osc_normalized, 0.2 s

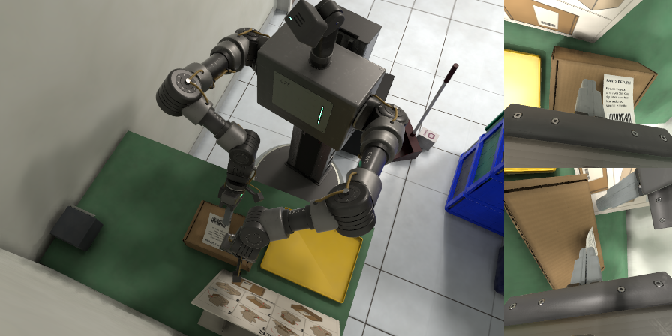R 548 12 156, 62 16 -77, 74 19 64, 0. L 608 90 133, 1 -24 -97, 25 -94 24, 0. Base. Camera 795 307 1310, -35 -27 -90, -60 80 -1

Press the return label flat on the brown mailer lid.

[-0.061, -0.021, -0.110, 0.000, 0.000, 0.000, 1.00, 0.004, -0.170, -0.021, 0.017, -0.017, 0.000, 1.00, 0.000, 0.000, 0.000]
